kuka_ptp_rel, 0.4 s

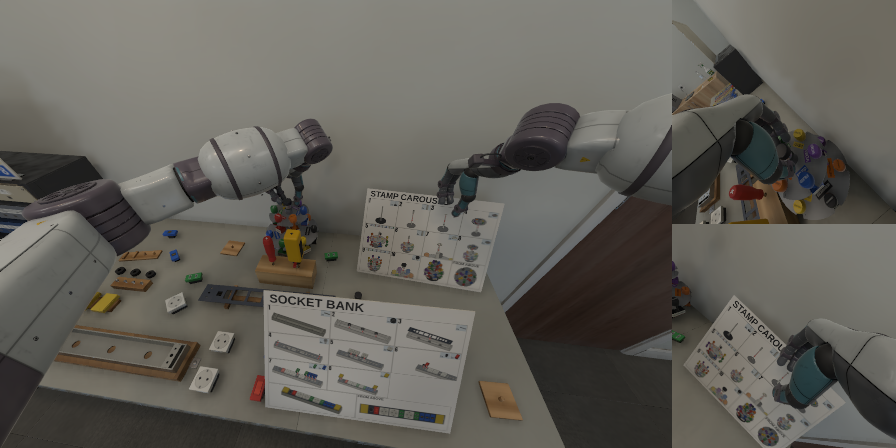R joints 142 67 -123 118 -111 55 -127, 687 -318 1087, -1 0 -100, 100 8 -1, 35, tips 21 30 153, 34 86 155, 9 86 155. L joints 100 29 -79 88 47 -115 120, 814 160 1012, 1 -1 -100, -33 -94 0, 35, tips 21 -30 153, 33 -85 154, 9 -85 155. Torso joints 487. Base. Head 0 42. Camera 195 -1 1458, 74 0 -67, 0 -100 0

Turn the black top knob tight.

R: GRIP(35.4)
L: GRIP(26.0)
L: SET_thumb({thumb_x 0.0, thumb_y -6.3, thumb_z 0.5})
L: SET_index({index_x 0.2, index_y 4.5, index_z 0.2})
L: SET_middle({middle_x 0.0, middle_y 5.6, middle_z 0.1})
